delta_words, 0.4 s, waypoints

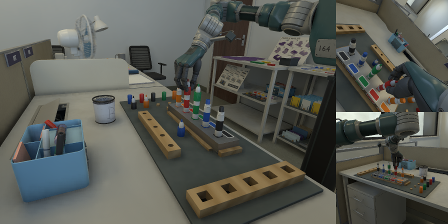R 77 169 679, 0 100 0, -76 0 -65, 15, tips 15 33 126, 22 63 125, 3 64 123, -10 40 66, -21 39 59. Base. Camera 304, 1 36 93, 100 -3 0

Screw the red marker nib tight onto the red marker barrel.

R left 1 down 1 near 1 cw 20 close 15t500515496i499493498m501493497r500500499l500500500 B500500500
